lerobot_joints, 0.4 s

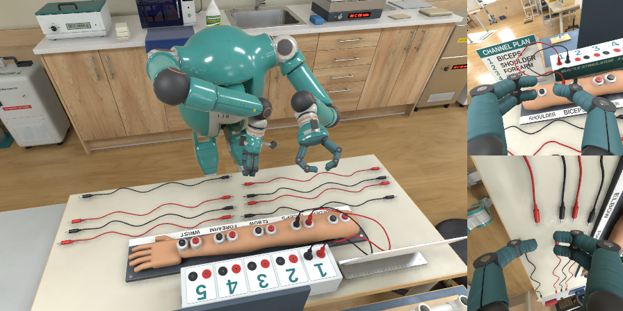R joints 124 35 -102 114 89 -79 116, 403 -51 75, 16 -27 -95, 96 -19 22, 22, tips 0 -20 129, 12 19 131, -12 19 130. L joints 59 33 -25 123 11 -85 115, 605 100 211, 88 -17 -43, -30 -92 -25, 21, tips 0 20 129, 12 -19 130, -12 -19 130. Torso joints 426. Base. Camera 1050 -325 780, -70 25 -67, 35 94 -1
{"right_j1.pos": 123.6, "right_j2.pos": 35.1, "right_j3.pos": -102.3, "right_j4.pos": 113.9, "right_j5.pos": 89.3, "right_j6.pos": -79.0, "right_j7.pos": 115.8, "right_grip.pos": 18, "right_thumb_x.pos": 0.0, "right_thumb_y.pos": -20.0, "right_thumb_z.pos": 129.4, "right_index_x.pos": 11.5, "right_index_y.pos": 19.1, "right_index_z.pos": 130.7, "right_middle_x.pos": -11.5, "right_middle_y.pos": 19.2, "right_middle_z.pos": 130.4, "left_j1.pos": 58.8, "left_j2.pos": 33.0, "left_j3.pos": -24.6, "left_j4.pos": 122.7, "left_j5.pos": 10.6, "left_j6.pos": -84.6, "left_j7.pos": 115.1, "left_grip.pos": 17, "left_thumb_x.pos": 0.0, "left_thumb_y.pos": 19.5, "left_thumb_z.pos": 129.4, "left_index_x.pos": 11.5, "left_index_y.pos": -18.7, "left_index_z.pos": 130.4, "left_middle_x.pos": -11.5, "left_middle_y.pos": -18.8, "left_middle_z.pos": 130.2, "t1.pos": 425.8, "forward.pos": 0.0, "left.pos": 0.0, "turn_left.pos": 0.0}

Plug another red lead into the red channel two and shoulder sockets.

{"right_j1.pos": 122.7, "right_j2.pos": 31.6, "right_j3.pos": -102.2, "right_j4.pos": 110.2, "right_j5.pos": 89.0, "right_j6.pos": -78.7, "right_j7.pos": 115.6, "right_grip.pos": 17, "right_thumb_x.pos": 0.0, "right_thumb_y.pos": -20.0, "right_thumb_z.pos": 129.4, "right_index_x.pos": 11.5, "right_index_y.pos": 19.2, "right_index_z.pos": 130.7, "right_middle_x.pos": -11.5, "right_middle_y.pos": 19.0, "right_middle_z.pos": 130.3, "left_j1.pos": 59.3, "left_j2.pos": 50.3, "left_j3.pos": -15.6, "left_j4.pos": 122.8, "left_j5.pos": 41.9, "left_j6.pos": -88.1, "left_j7.pos": 93.2, "left_grip.pos": 17, "left_thumb_x.pos": 0.0, "left_thumb_y.pos": 20.3, "left_thumb_z.pos": 128.9, "left_index_x.pos": 11.5, "left_index_y.pos": -19.2, "left_index_z.pos": 130.3, "left_middle_x.pos": -11.5, "left_middle_y.pos": -19.4, "left_middle_z.pos": 130.2, "t1.pos": 426.3, "forward.pos": 0.2, "left.pos": 0.0, "turn_left.pos": 0.0}
